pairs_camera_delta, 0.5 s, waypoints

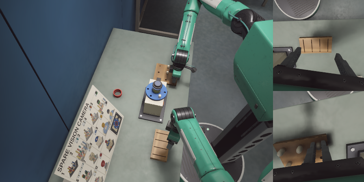R 237 -71 1356, -3 56 83, -22 81 -55, 15. L 167 213 992, -4 55 83, -42 75 -52, 90. Base. Camera 1115, 3 -55 -83

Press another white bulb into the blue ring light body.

R: position x=-1 y=-10 z=-18 grip=-15 | L: position x=+0 y=+0 z=+0 | base forward=+0 left=+0 turn_left=+0.0
